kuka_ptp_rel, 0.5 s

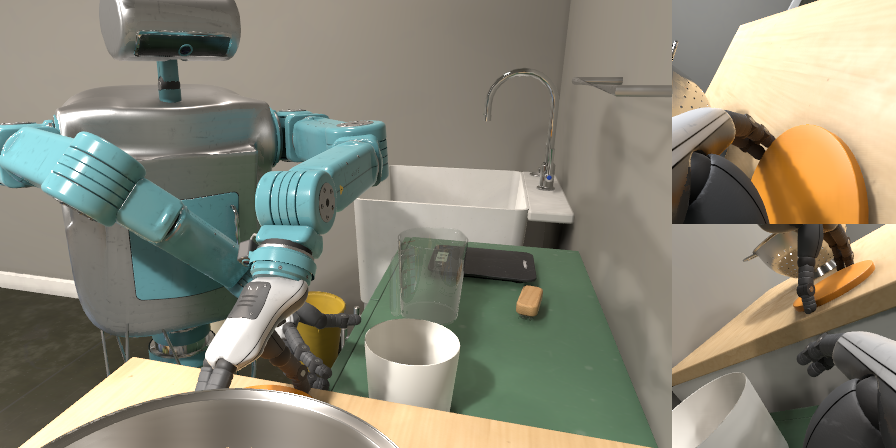R joints 107 -13 -130 100 -164 92 33, 549 114 869, 67 69 -29, 72 -70 0, 96, tips 15 -31 112, 21 124 112, 4 124 114. L joints 105 0 -95 50 90 -48 -13, 687 -58 904, 21 9 -97, -50 86 -3, 96, tips 15 23 117, 21 -117 117, 4 -116 119. Torso joints 198. Camera 1095 -193 1231, -84 45 -29, 47 88 -1

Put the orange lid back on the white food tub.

R: PTP_REL {A1 0.01, A2 -0.01, A3 0.01, A4 0.06, A5 0.00, A6 0.08, A7 0.01}
L: PTP_REL {A1 0.90, A2 0.17, A3 0.55, A4 0.43, A5 0.13, A6 -0.98, A7 0.26}
